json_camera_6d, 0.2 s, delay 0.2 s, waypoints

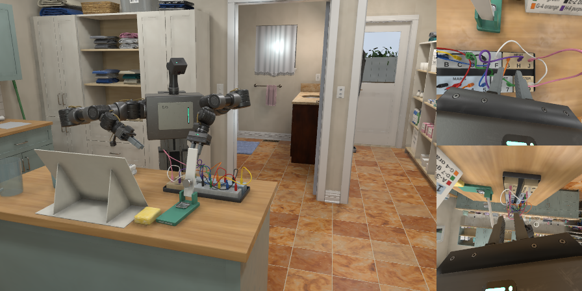R -382 4 1704, 78 60 -19, 21 4 98, 20. L -118 55 1666, -27 94 -20, -85 -14 51, 25. Base. Camera 631, 0 -97 -25
{"right": {"position": [-0.382, 0.004, 1.704], "rotation": [-0.590, 0.802, 0.095, 0.211, 0.039, 0.977], "gripper": 0.020}, "left": {"position": [-0.118, 0.055, 1.666], "rotation": [-0.450, -0.311, -0.837, -0.850, -0.138, 0.508], "gripper": 0.025}, "base": [0.000, 0.000, 0.000]}

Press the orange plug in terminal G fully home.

{"right": {"position": [-0.381, 0.004, 1.704], "rotation": [-0.588, 0.804, 0.089, 0.209, 0.044, 0.977], "gripper": 0.020}, "left": {"position": [-0.139, 0.136, 1.649], "rotation": [-0.437, -0.352, -0.828, -0.854, -0.127, 0.505], "gripper": 0.025}, "base": [0.000, 0.000, -0.001]}
